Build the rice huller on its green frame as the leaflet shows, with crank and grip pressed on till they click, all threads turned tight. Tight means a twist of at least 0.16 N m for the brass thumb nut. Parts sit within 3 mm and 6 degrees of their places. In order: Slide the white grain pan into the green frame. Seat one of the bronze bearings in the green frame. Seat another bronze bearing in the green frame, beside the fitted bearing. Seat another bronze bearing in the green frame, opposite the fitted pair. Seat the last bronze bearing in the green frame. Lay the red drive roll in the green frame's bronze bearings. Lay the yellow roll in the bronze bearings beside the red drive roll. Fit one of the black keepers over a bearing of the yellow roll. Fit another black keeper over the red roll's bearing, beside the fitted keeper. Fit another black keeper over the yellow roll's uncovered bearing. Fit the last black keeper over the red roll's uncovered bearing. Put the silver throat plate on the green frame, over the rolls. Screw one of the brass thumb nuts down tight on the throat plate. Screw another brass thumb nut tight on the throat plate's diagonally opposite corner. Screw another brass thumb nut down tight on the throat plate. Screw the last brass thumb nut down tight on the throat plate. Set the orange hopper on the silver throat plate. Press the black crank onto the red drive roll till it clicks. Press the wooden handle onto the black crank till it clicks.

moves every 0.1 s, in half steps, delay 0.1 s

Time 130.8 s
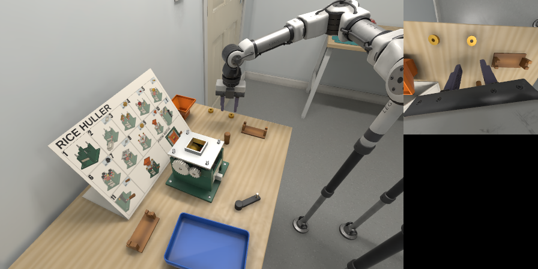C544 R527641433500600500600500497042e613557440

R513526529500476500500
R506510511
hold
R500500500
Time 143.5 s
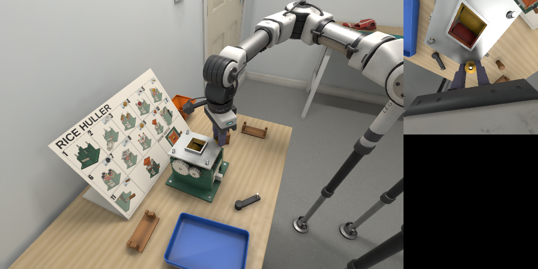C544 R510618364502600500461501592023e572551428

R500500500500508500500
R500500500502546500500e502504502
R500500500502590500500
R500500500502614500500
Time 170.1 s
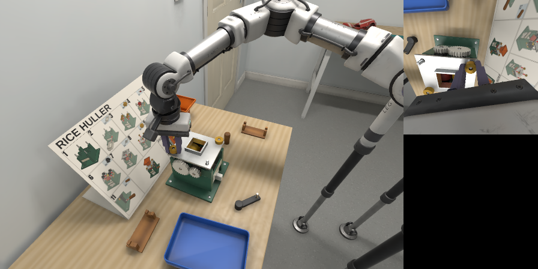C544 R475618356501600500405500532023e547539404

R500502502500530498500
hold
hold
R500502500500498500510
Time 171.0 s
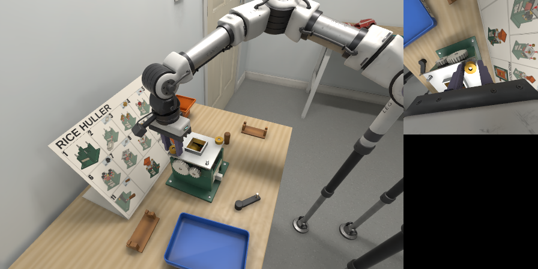C544 R475618356501600501414500550032e547538404

R500498500500410500500
R500500500498386500500
R500502500498382500500
R500500500498382500500
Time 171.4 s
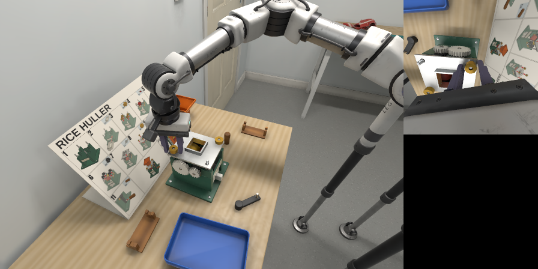C544 R475618356501600500400501491032e547542405

R500500500498382500500
R500500500500380500500
R500500500500380500500
R500500498498382500500
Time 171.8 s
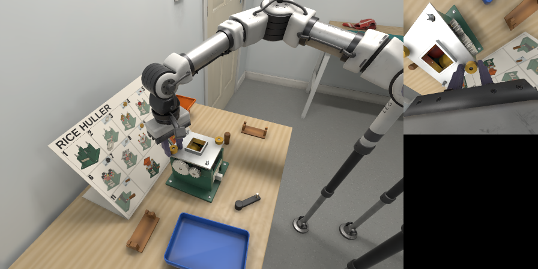C544 R475618356501600501441501420032e547544406

R500500500498382500500
R500500500498382500500
R500500500498382500500
R500500500498382500500
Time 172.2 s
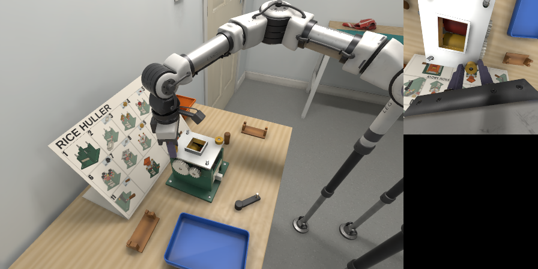C544 R475618356501600501531500405032e547547407

R500500500498380500500
R500500500498380500500
R500500500498382500500
R500500502498382500500
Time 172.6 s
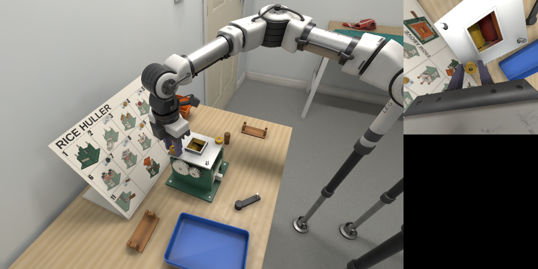C544 R475618356501600501592499460032e547549407

R500500500498382500500
R500500500498382500500
R500500500498382500500
R500500500498382500500
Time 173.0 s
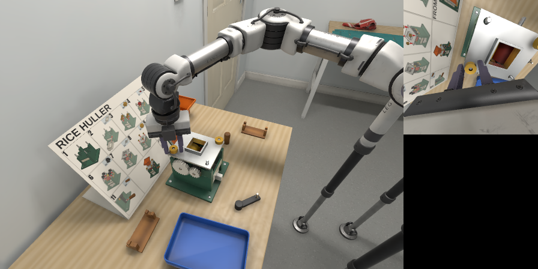C544 R475618356501600501595499532032e547551407

R500500500498380500500
R500500500498380500500
R500500500498382500500
R500500500498382500500
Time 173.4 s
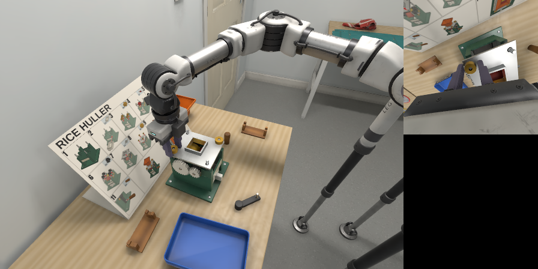C544 R475618356501600500538499592032e547553408

R500500500498390500468
R500500500500428500500
hold
R500500500500494500500
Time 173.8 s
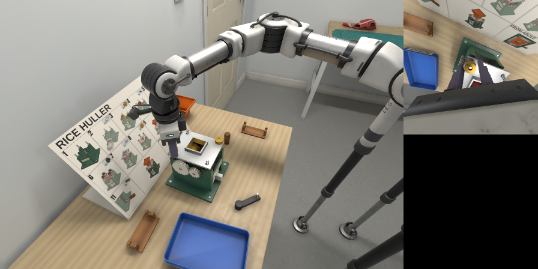C544 R475618356501600501477500597032e547553408

hold
hold
R500500502500508500500
R500500502500548500500
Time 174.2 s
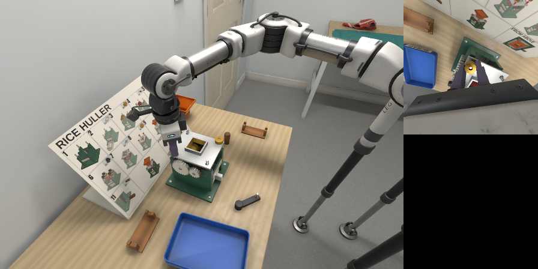C544 R475618356501600501476500597023e547553408

R500500502502592500500
R500500502502614500500
R500500502502618500500e500498500
R500500502504620501500
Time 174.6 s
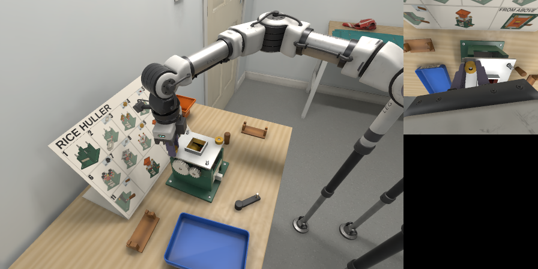C544 R475618356501600500538499593023e547553408

R500500502504620501500
R500500502504620501500
R500500502504620499500
R500500502504620499500
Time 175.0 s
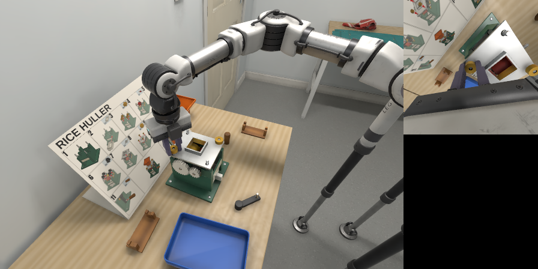C544 R475618355501600500597499523023e547551408

R500500502502618498500
R500500502502618498500
R502500502502620498500
R502500502502620498500e498494498
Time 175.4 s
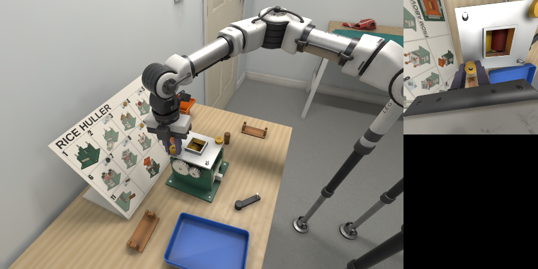C544 R475618355500600500582500442023e548549407

R502500502502618498500
R502500502502618498500
R502500502503618496500
R502500502503620496500
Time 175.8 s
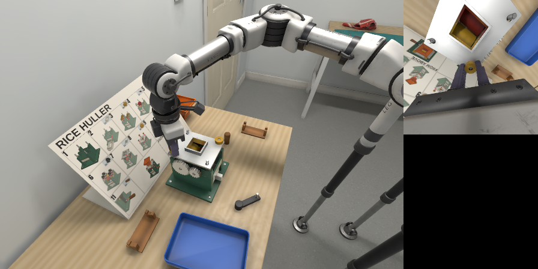C544 R475618356500600500521500402023e548548407

R502500502502620498500
R502500502504618499500
R502500502502618498500
R502500500502618498500
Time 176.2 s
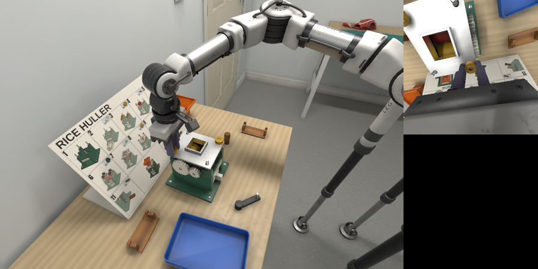C544 R475618356500600500433500426023e548545407

R502500500502618498500
R502500500502618498500e497488493
R502500500503620496500
R500500500503620496500
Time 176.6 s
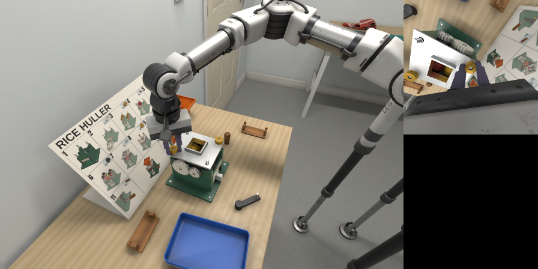C544 R475618356500600500400500501023e548542406

R500500500503610496510
R500498500502572498509
hold
hold
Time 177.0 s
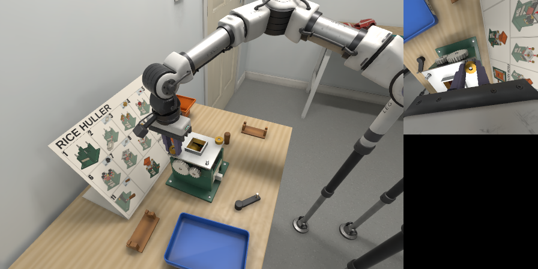C544 R475618356500600501414500552033e547539404

hold
hold
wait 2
R500500500498454500500
R500500500498406500500
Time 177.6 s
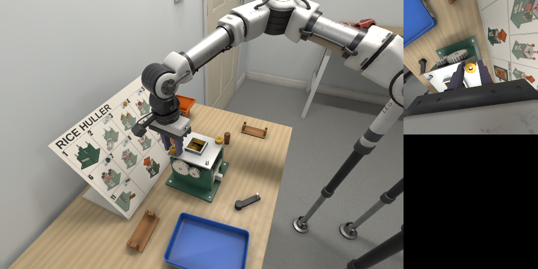C544 R475618356501600501413500549032e547539404

R500502502498384500500
R500500502500382500500
R500500500498382500500
R500500500498382500500
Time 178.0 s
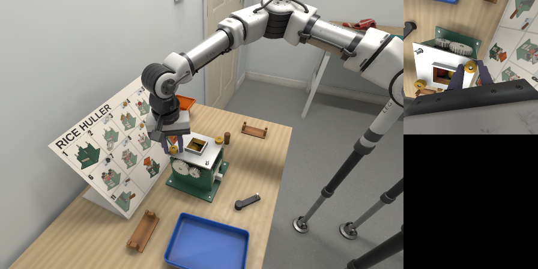C544 R475618356501600501404501471032e547543405

R500500500498382500500
R500500500498380502500
R500500500498380502500
R500500500500382500500
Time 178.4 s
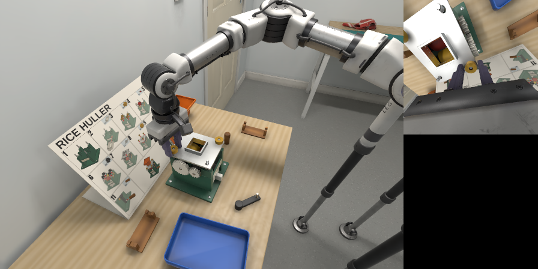C544 R475618356501600500469500405032e547546407

R500500498500382500500
R500502500498382500500
R500500500498382500500
R500500500498382500500
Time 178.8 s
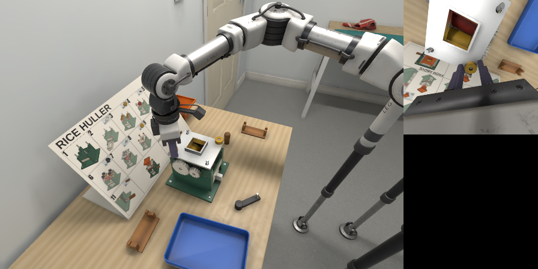C544 R475618356501600501540500409032e547548407

R500500500498380500500
R500500500498380500500
R500500500498382500500
R500500500498382500500
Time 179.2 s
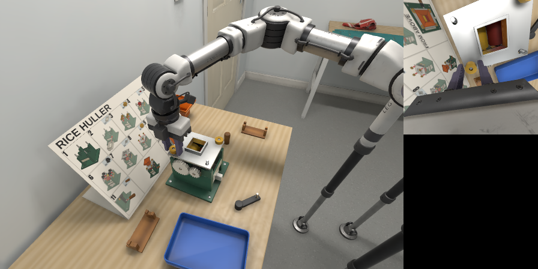C544 R475618356501600500595499470032e547550407

R500500502498382500500
R500500500498382500500
R500500500498382500500
R500500500498380500500
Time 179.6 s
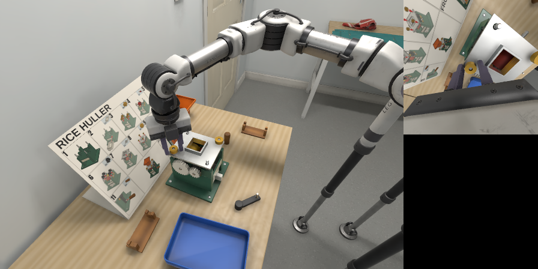C544 R475618356501600500586499551032e547552407

R500500500498380500500
R500500500498382500500
R500500500498382502500
R500500500500390502468
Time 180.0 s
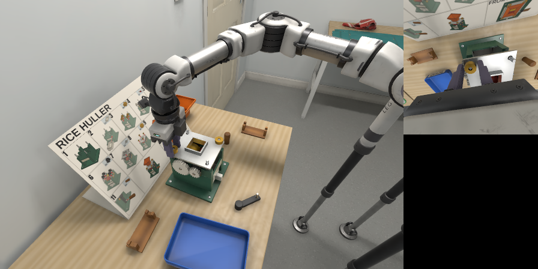C544 R475618356501600500508500600032e547553408

R500500500500428500500
hold
hold
R500500500500500500500
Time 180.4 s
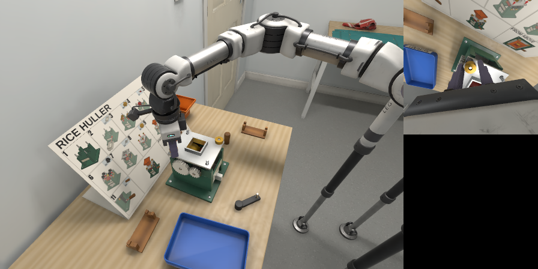C544 R475618356501600501476500597024e547554408

hold
R500500502500508500500
R500500502500546500500
R500500502502590500500
